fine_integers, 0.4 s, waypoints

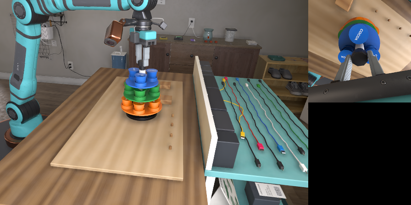R 771 -293 241, 1 0 -100, 62 -79 1, 36. Camera 820 -1137 492, 0 89 -45, 100 2 4
77130,-29271,24069,29664,10209,75,3557

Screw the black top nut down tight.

77186,-29155,24015,31284,-3138,80,3280
